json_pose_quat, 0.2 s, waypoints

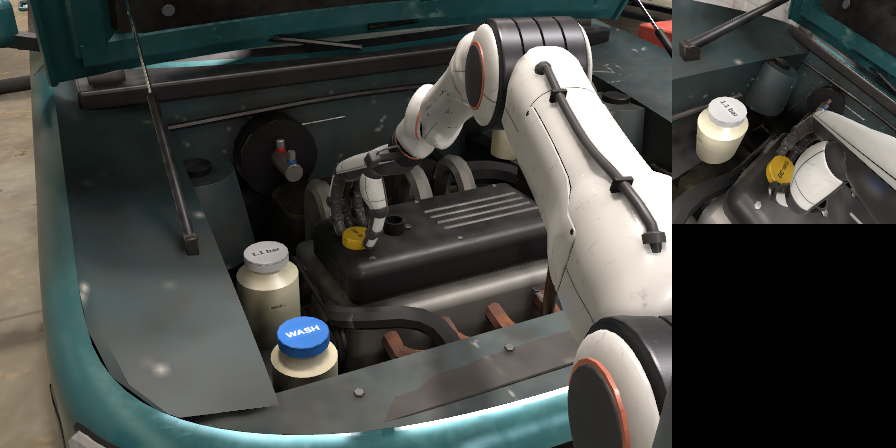R 867 -146 784, 1 8 -100, 96 28 4, 47, tips 21 33 176, 30 100 178, 6 102 178, -18 95 173, -39 98 155. Camera -123 292 1377, 82 -33 -47, -38 -92 -2
{"arm": {"position": [0.867, -0.146, 0.784], "rotation": [0.020, -0.597, -0.801, -0.037], "gripper": 0.047, "thumb": [0.021, 0.033, 0.176], "index": [0.030, 0.100, 0.178], "middle": [0.006, 0.102, 0.178], "ring": [-0.018, 0.095, 0.173], "little": [-0.039, 0.098, 0.155]}}

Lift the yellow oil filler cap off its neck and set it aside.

{"arm": {"rotation": [0.021, -0.597, -0.801, -0.035], "gripper": 0.051, "thumb": [0.020, 0.031, 0.177], "index": [0.030, 0.103, 0.178], "middle": [0.005, 0.105, 0.178], "ring": [-0.018, 0.097, 0.173], "little": [-0.039, 0.100, 0.155]}}
